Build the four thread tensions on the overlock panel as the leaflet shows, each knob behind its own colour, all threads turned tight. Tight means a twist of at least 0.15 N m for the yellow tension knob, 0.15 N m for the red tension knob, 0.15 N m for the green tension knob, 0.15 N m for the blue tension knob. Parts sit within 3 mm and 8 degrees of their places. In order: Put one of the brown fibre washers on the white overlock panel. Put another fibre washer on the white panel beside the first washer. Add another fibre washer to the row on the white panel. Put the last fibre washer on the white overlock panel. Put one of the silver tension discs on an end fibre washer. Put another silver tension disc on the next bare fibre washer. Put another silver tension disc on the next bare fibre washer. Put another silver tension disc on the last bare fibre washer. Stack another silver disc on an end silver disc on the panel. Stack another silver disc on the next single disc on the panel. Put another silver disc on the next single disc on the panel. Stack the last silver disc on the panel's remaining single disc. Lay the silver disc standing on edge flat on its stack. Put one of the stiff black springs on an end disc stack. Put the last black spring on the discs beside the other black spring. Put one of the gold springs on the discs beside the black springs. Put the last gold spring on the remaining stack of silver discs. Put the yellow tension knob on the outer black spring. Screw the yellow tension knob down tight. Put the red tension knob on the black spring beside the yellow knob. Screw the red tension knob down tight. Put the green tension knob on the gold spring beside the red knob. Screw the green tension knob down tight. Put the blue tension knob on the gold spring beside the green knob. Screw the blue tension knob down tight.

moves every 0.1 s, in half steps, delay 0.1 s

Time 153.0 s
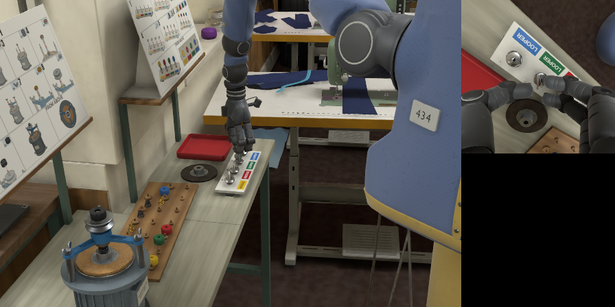C526 R496718699500600500539500408014t500481658i515518660m485517660e511525664

R500516500
R500518497
R500514497
R501512499
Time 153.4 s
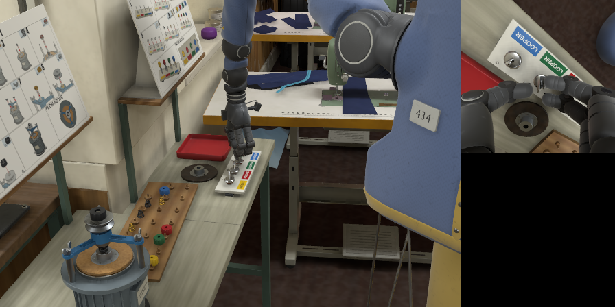C526 R495722699500600500539500408014t500481658i515518660m485517660e509528665

R501512499
R501512499
R501510499
R501504499
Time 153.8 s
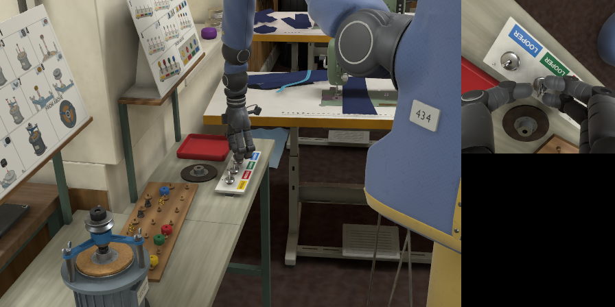C526 R496725699500600500539500408014t500481658i515518660m485517660e508531666

hold
Rt500504500i500496500m500496500
Rt500505500m500495500
Ri500496500m500495500
Rt500504500i500495500m500495500
